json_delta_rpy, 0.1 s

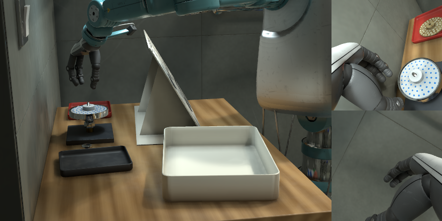R 401 -229 49, 54 1 -84, 78 -38 50, 70, tips 15 4 125, 21 89 125, 4 90 125. L 369 571 171, 5 -1 -100, -99 -12 -5, 41, tips 15 -19 124, 21 -75 125, 4 -75 125. Base. Camera -837 1308 465, 74 -62 -26, -65 -76 -2

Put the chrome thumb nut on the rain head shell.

{"left": {"position": {"x": -11.2, "y": 10.7, "z": -5.0}, "rotation": {"roll": -1.8, "pitch": -1.2, "yaw": 6.3}}}
